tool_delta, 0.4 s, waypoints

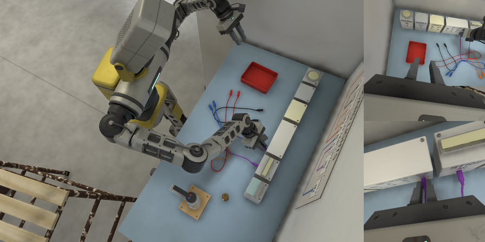R 192 1228 387, 48 82 -29, -52 0 -85, 11. L 116 989 801, 47 79 -39, -64 0 -77, 27. Base. Camera 1274, -13 91 40, 99 14 0

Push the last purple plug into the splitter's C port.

R498500500500499500516 L500500500 B500500500
